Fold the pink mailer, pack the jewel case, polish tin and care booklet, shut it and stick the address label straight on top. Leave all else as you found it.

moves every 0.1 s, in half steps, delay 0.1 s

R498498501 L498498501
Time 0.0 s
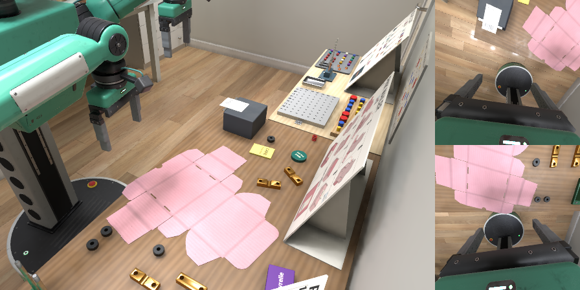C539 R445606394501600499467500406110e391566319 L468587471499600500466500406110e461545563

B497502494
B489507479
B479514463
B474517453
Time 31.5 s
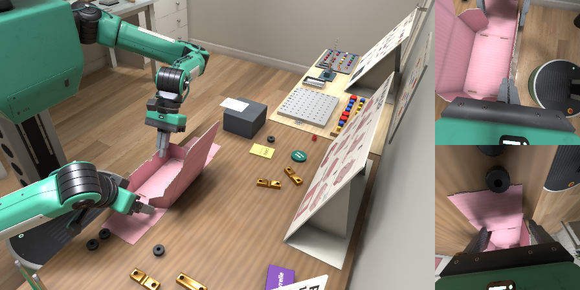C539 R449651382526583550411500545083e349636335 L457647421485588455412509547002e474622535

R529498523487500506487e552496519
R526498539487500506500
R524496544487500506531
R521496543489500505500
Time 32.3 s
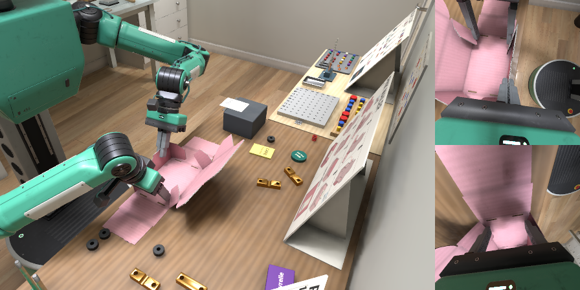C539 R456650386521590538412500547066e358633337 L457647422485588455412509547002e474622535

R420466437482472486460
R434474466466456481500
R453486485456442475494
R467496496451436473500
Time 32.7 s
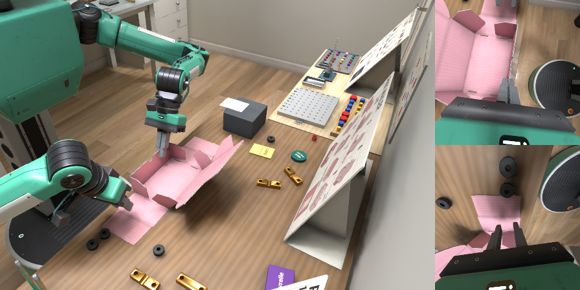C539 R442646374523592530405515527026e347628330 L457647421485588455412509547002e474622535

R470496499450436471493
R470496499450436471500
R470496499450438471495
R471494501450438471500
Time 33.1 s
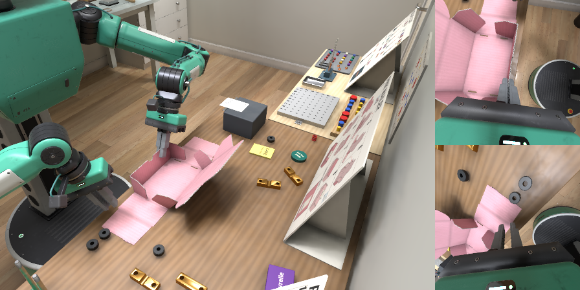C539 R436645373535593508411536471013e339624326 L457647421485588455412509547002e474622535

R472494502452436470494
R473494504452436470500
R476492505454440474500
R484494503472464485500
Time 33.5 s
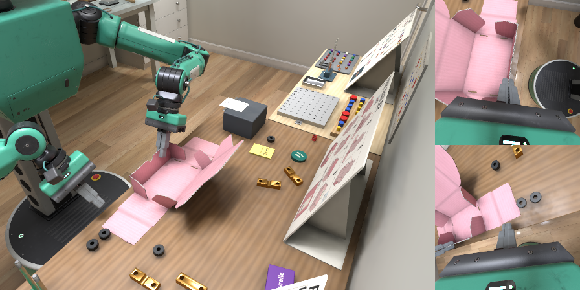C539 R429644374557582495452529418000e323619322 L457647421485588455412509547002e474622535

R495498503491488495500
hold
hold
R502512499498500496500 L501494506489500505500
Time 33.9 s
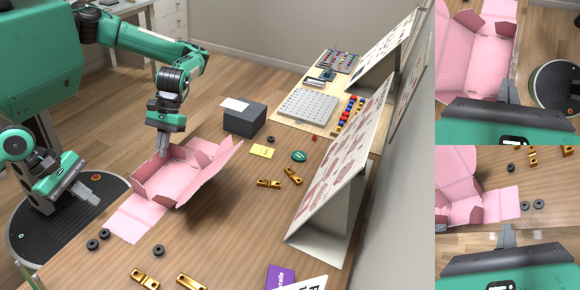C539 R428644374561579495462524411000e321618322 L457647421485588455412509547002e474622535

R505528496496500495500 L503490510477500511500
R505534496496500495500 L505490511471500514500
R509532496496500495500 L505490511476500514500
R526522485496500497500 L502494508487500509500
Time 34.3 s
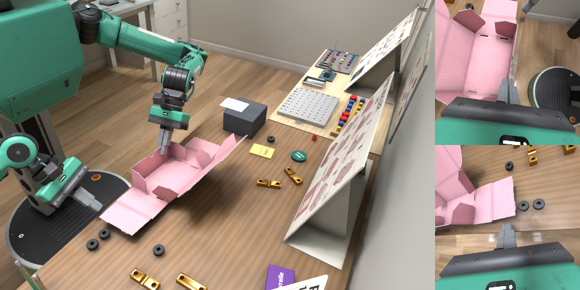C539 R429650373564577493463523410000e319621323 L458645423478578442412509546002e470627545

R542502477 L499498503495500503500
R531470482
R513442496
R514428511501500502500 L496502497505500497500
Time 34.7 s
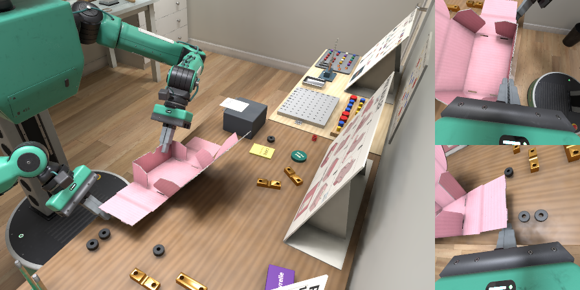C539 R436649369564576492463522410000e323621323 L458645423476576439411509545002e470628547

R526426521 L496506495514500493500
R537434526502500504500 L495508494518502491500
R543446532502500504500 L493508495518504491500
R549458541497500504500 L492508497521504492500
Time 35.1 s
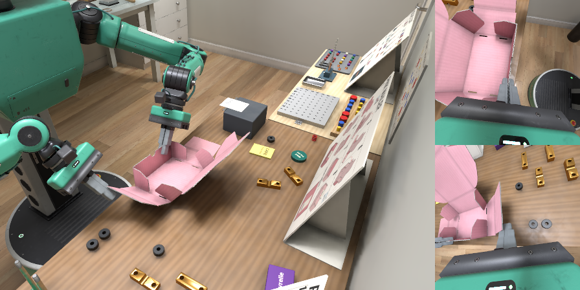C539 R442633374563578494463522410000e339617323 L458646422482582446411510544002e472625540

R551468549495502503500 L490508498521504492500e515476462
R545482547491504500500 L495504498
R535492539491504495516
R528504529499500489500 L498498501500502500500
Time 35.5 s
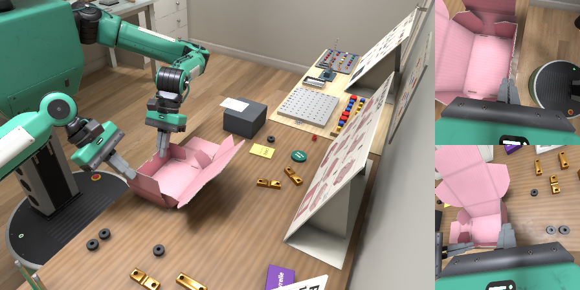C539 R451628382561578490461518410000e354616327 L457647421485588455412509547002e474622536

R523514520510496484530 L496500502498502496500
R514532511517492480500 L490502503489500477500
R506540504519490480511 L482504504476498456500
R500534496514492484500 L477506507473500449500
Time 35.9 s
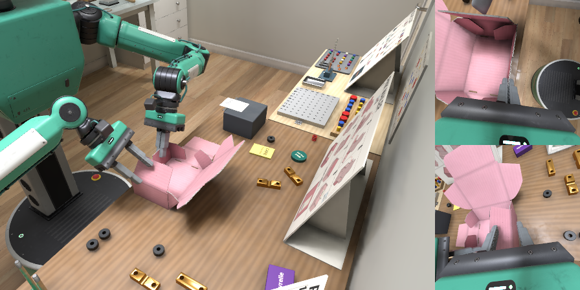C539 R457633387571571497467530410047e350623329 L457648422496586449414523545002e473623540

R499524489509496491500 L479506508474502452520
R498514492 L487504506485502469500
R498506496502500499500 L495500503495502489500
R499502498
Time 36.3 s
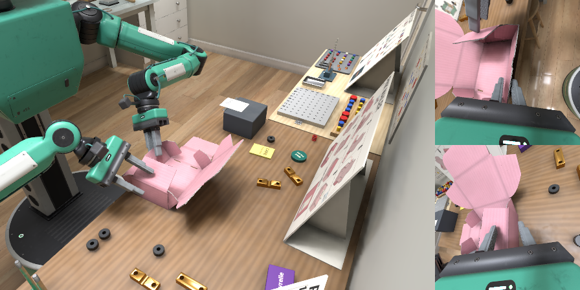C539 R457637385575566504472537411048e345626328 L453649423520575437425553540022e471627544

L498494505500500500506
L491470527
L490448543504500503525
L520456528518498514500
